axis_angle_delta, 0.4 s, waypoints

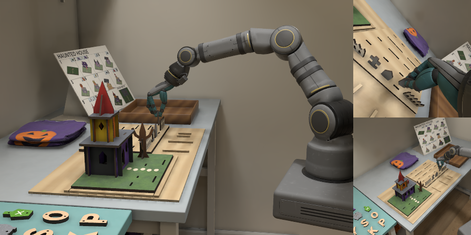R 618 -20 84, 0 0 -100, 96 29 0, 1, tips 13 31 105, 18 43 106, 4 46 105. Base. Camera -56 1245 415, 42 -88 -23, -90 -43 -1

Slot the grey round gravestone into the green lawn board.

position: -1.6 4.5 7.2; gripper: 0.0; thumb: 0.1 0.8 -0.3; index: 0.0 -0.4 -0.2; middle: 0.0 -0.1 0.0
base: 0.0 0.0 0.0
